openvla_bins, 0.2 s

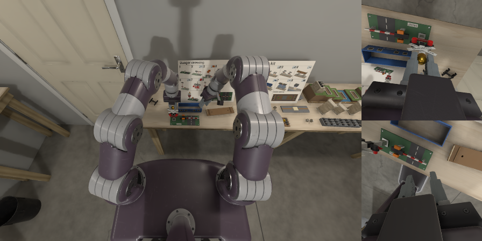R 140 -99 852, -24 48 84, 83 -34 43, 33. L -48 -84 857, -1 51 86, -100 -3 1, 18. Base. Head 0 60. Camera 871, 0 -49 -87

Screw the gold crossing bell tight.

128 128 128 128 128 128 89 128 128 128 128 128 128 0 128 128 128 128 128
